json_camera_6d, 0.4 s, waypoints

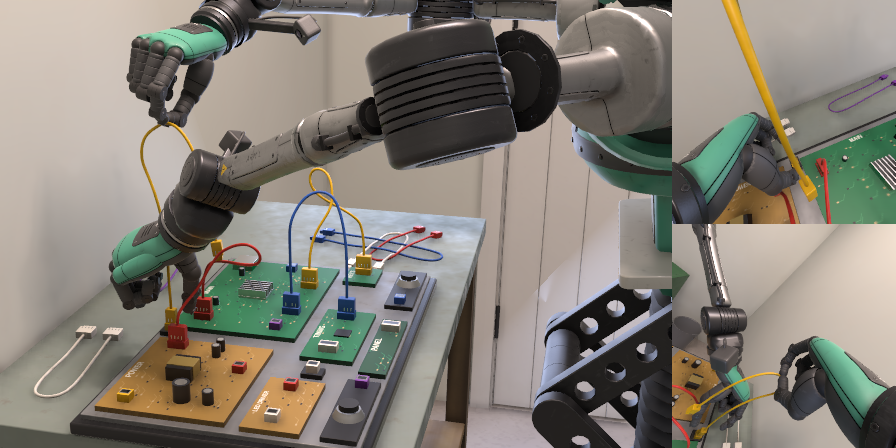R -197 -107 1081, -34 94 -5, -37 -19 -91, 0, tips 19 40 107, 22 52 109, 6 45 63, -10 43 56, -22 42 51. L -198 88 1130, 7 76 64, 97 9 -22, 28, tips 15 -18 124, 15 -77 125, 6 -44 71, -10 -39 63, -21 -39 58. Base. Camera 514, 0 -95 -32
{"right": {"position": [-0.197, -0.107, 1.081], "rotation": [0.862, 0.293, -0.413, -0.371, -0.188, -0.909], "gripper": 0.000, "thumb": [0.019, 0.040, 0.107], "index": [0.022, 0.052, 0.109], "middle": [0.006, 0.045, 0.063], "ring": [-0.010, 0.043, 0.056], "little": [-0.022, 0.042, 0.051]}, "left": {"position": [-0.198, 0.088, 1.130], "rotation": [0.220, -0.641, 0.735, 0.973, 0.086, -0.215], "gripper": 0.028, "thumb": [0.015, -0.018, 0.124], "index": [0.015, -0.077, 0.125], "middle": [0.006, -0.044, 0.071], "ring": [-0.010, -0.039, 0.063], "little": [-0.021, -0.039, 0.058]}, "base": [0.000, 0.000, 0.000]}

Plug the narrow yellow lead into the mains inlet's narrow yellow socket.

{"right": {"position": [-0.215, -0.104, 1.084], "rotation": [0.862, 0.294, -0.413, -0.371, -0.189, -0.909], "gripper": 0.000, "thumb": [0.018, 0.047, 0.102], "index": [0.021, 0.044, 0.103], "middle": [0.006, 0.044, 0.063], "ring": [-0.010, 0.043, 0.056], "little": [-0.021, 0.041, 0.051]}, "left": {"position": [-0.222, 0.071, 1.098], "rotation": [0.198, -0.643, 0.740, 0.978, 0.080, -0.192], "gripper": 0.031, "thumb": [0.015, -0.015, 0.124], "index": [0.015, -0.076, 0.125], "middle": [0.006, -0.044, 0.074], "ring": [-0.010, -0.040, 0.066], "little": [-0.021, -0.040, 0.059]}, "base": [0.000, 0.000, 0.000]}
